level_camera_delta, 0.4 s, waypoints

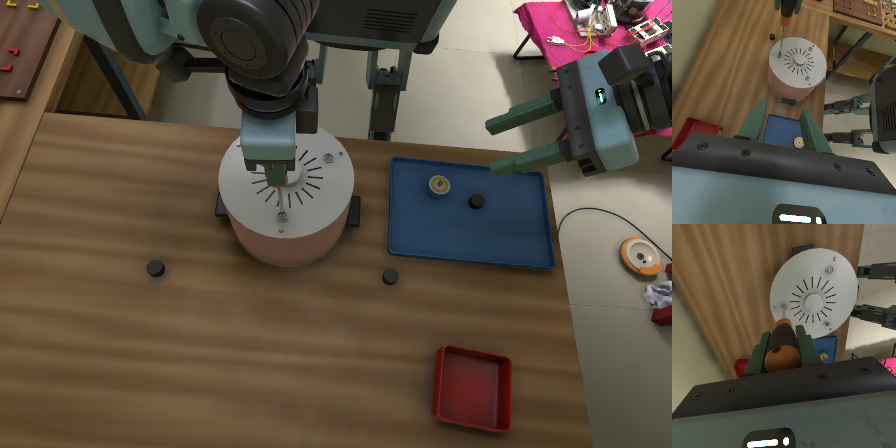R -39 440 267, 0 100 0, -3 0 100, 33. L 216 407 279, -71 71 4, 6 1 100, 46. Base. Camera 730, 6 92 40, 100 -7 0

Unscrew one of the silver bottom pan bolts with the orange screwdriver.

R500508499500500500468 L500500500500500500500 B500500500
